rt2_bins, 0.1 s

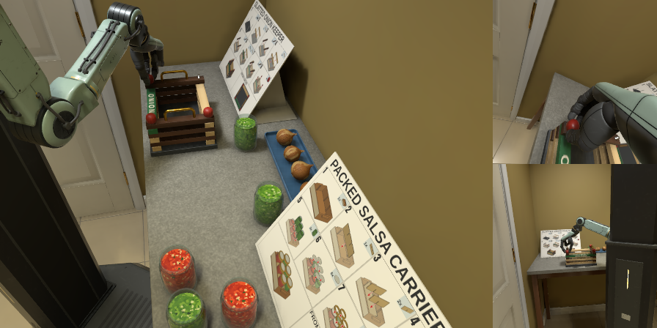R -17 510 137, -1 0 -100, -29 96 0, 18, tips 18 37 148, 31 73 149, 8 74 150, -13 51 68. Base. Camera 674 -304 711, -28 68 -68, 91 40 2

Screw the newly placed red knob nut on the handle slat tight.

0 128 127 128 128 129 105 248 128 128 128 128 128 128 128 128 128 128 128 128 128 128 128
